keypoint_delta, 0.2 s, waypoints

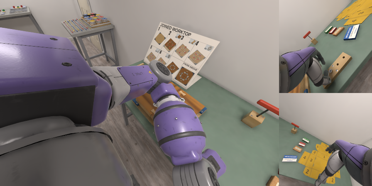R 418 104 -286, 0 100 0, 89 0 45, 96, tips 15 -12 123, 21 106 124, 4 106 125, -13 107 122. L 220 460 49, 4 99 11, -93 7 -36, 12, tips 17 -28 107, 18 -66 108, 7 -43 74, -10 -40 66. Base. Head 53 49. Camera 505, 0 76 66, 100 0 0

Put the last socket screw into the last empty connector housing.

R500500500499501500499500500t500500500i500500500m500500500r500500500 L500530500497501499505500503t500501500i500500500m500500500r500500499 B501499500 E499500
